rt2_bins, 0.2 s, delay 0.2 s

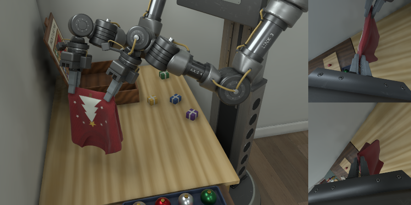R 615 -168 1080, 42 21 -88, -79 -39 -47, 7. L 555 -46 1083, 56 -15 -82, -79 -38 -47, 8. Base. Camera 953 630 1610, -53 -62 -58, -75 67 -2

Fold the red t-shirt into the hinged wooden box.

0 128 128 128 128 128 128 240 128 128 128 128 128 128 238 128 128 122
